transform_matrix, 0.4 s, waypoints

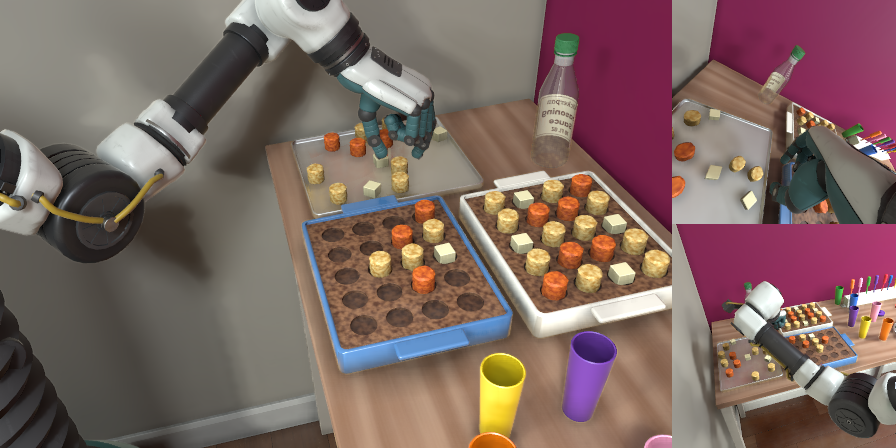R 598 -290 79, 0 1 -100, 58 -82 -1, 16, tips 15 25 124, 15 69 125, 6 43 73, -10 40 64, -21 39 60. Base. Camera 71 -700 487, 55 56 -61, 67 -74 -8
matrix: 0.817 0.576 -0.004 0.598 0.576 -0.817 0.007 -0.290 0.001 -0.008 -1.000 0.079; gripper: 0.016; thumb: 0.015 0.025 0.124; index: 0.015 0.069 0.125; middle: 0.006 0.043 0.073; ring: -0.010 0.040 0.064; little: -0.021 0.039 0.060
base: 0.000 0.000 0.000

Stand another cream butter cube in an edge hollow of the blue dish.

matrix: 0.586 0.811 0.001 0.644 0.811 -0.586 0.006 -0.222 0.005 -0.003 -1.000 0.055; middle: 0.006 0.043 0.074; ring: -0.010 0.040 0.066; little: -0.021 0.039 0.059
